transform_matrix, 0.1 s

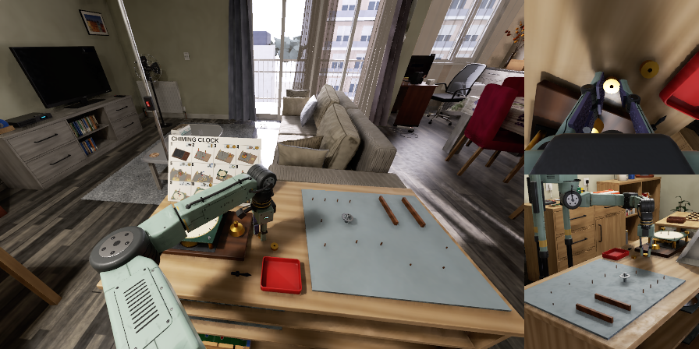R 712 -89 28, 0 0 -100, -98 -22 0, 24. Base. Camera 244 -14 606, 82 -13 -56, -16 -99 0
matrix: 0.216 -0.976 -0.001 0.712 -0.976 -0.216 0.001 -0.089 -0.001 0.001 -1.000 0.028; gripper: 0.024
base: 0.000 0.000 0.000

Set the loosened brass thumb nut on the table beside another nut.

matrix: 0.215 -0.977 0.000 0.712 -0.977 -0.215 0.001 -0.089 -0.001 0.000 -1.000 0.021; gripper: 0.038
